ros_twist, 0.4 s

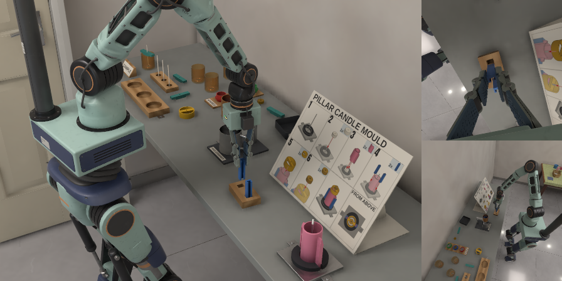R 330 -252 123, 1 0 -100, 94 -34 1, 16. Base. Camera -647 -1303 1078, 54 66 -53, 77 -64 -2

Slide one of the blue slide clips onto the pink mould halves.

twist: {linear: {x: -0.008, y: -0.131, z: 0.162}, angular: {x: 0.01, y: 0.03, z: -1.00}}
gripper: {position: 0.009}
cmd_vel: {linear: {x: 0.000, y: 0.000}, angular: {z: 0.000}}
